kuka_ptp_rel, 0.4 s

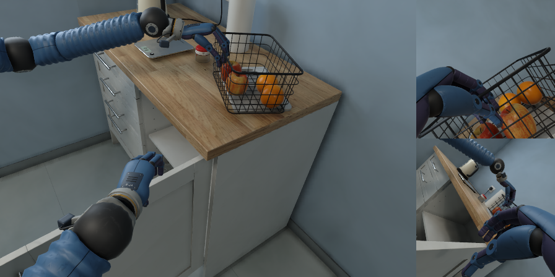R joints 73 11 -83 85 106 -27 -41, 676 342 406, 5 52 -85, -5 85 52, 56, tips 15 6 144, 23 77 142, 6 76 142, -10 77 138. L joints 15 64 7 89 53 -33 20, 778 795 526, 65 -2 -76, -74 -27 -62, 4, tips 14 -27 144, 23 -47 141, 6 -44 141, -10 -44 138. Torso joints 385. Camera 863 -65 940, -10 75 -66, 98 17 5

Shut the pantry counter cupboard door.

R: PTP_REL {A1 -12.55, A2 2.79, A3 7.93, A4 -1.09, A5 8.72, A6 -7.51, A7 -17.67}
L: PTP_REL {A1 6.42, A2 2.52, A3 -7.20, A4 -8.35, A5 16.86, A6 3.77, A7 -15.93}
L: GRIP(0.0)
